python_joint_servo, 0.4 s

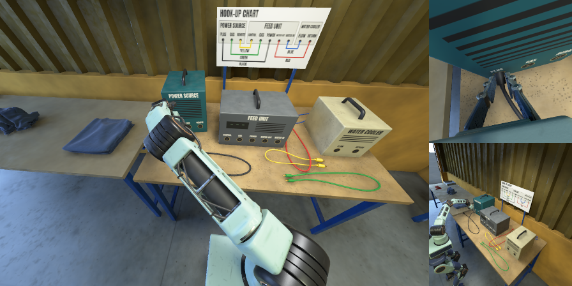R joints -57 67 -37 55 23 39 24, 672 452 67, 50 7 -86, 15 -99 0, 27. Torso joints 346. Base. Camera 0 143 663, 69 7 -72, 10 -100 0
arm.servo_j([-0.986, 1.169, -0.640, 0.961, 0.409, 0.677, 0.423])
arm.gripper.move(0.027)
torso.move(0.346)
base.move(0.000, 0.000, 0.000)

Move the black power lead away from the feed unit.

arm.servo_j([-1.003, 1.145, -0.643, 1.001, 0.403, 0.659, 0.417])
arm.gripper.move(0.036)
